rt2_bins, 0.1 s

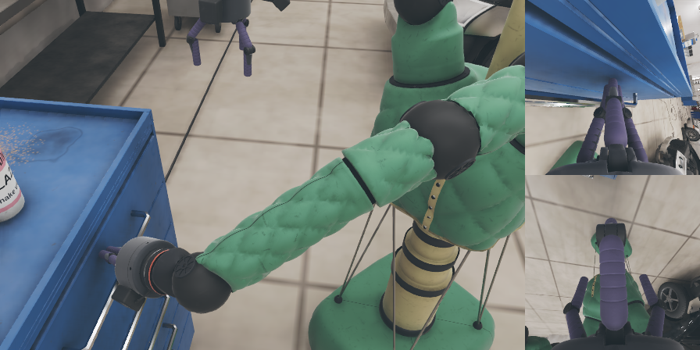R 454 -267 292, 0 0 -100, 0 -100 0, 102. L 776 -156 93, 26 -86 -44, -3 -46 89, 2. Camera 856 378 686, -45 -60 -66, -80 60 0

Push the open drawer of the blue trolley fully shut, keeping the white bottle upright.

0 128 128 128 128 128 128 0 122 134 130 128 128 128 255
